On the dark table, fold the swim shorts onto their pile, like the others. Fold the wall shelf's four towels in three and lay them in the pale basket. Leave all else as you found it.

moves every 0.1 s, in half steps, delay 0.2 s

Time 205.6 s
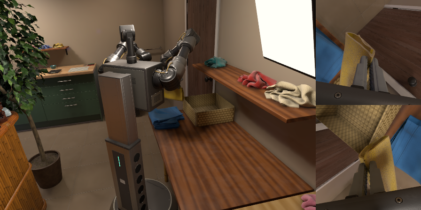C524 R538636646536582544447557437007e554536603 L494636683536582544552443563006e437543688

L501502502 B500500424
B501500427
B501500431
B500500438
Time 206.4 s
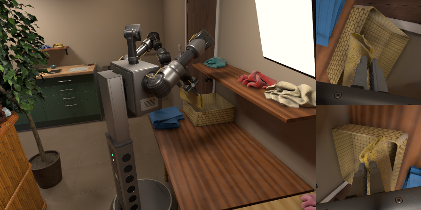C524 R566635599552582525426557465007e563536555 L541635651552582525574443535006e491543681

B500500491
L496498502
hold
R498500501 L498498501
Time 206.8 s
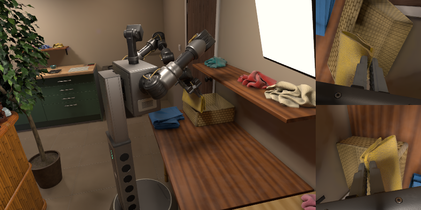C524 R569635591553582521424557470007e562536547 L547635645553582521576443530006e500543678

hold
hold
hold
hold
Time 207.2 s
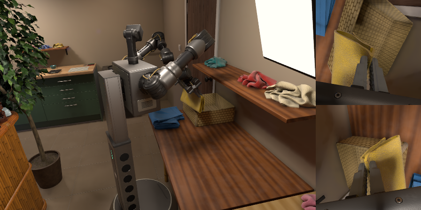C524 R568635591553582521424557470007e562536548 L547635645553582521576442530006e500543678

hold
hold
hold
hold
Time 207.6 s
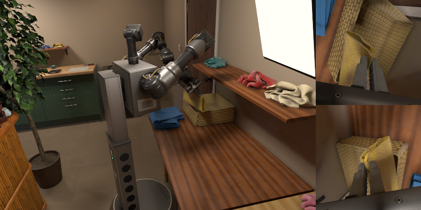C524 R568635591553582521424557470007e562536548 L547635645553582521576442530006e500543678

hold
hold
hold
hold
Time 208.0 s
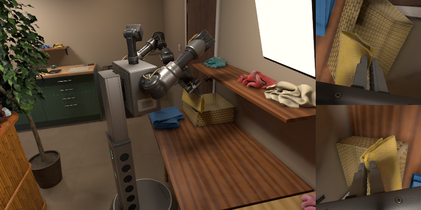C524 R568635591553582521424557470007e562536548 L547635645553582521576442530006e500543678

hold
hold
hold
hold
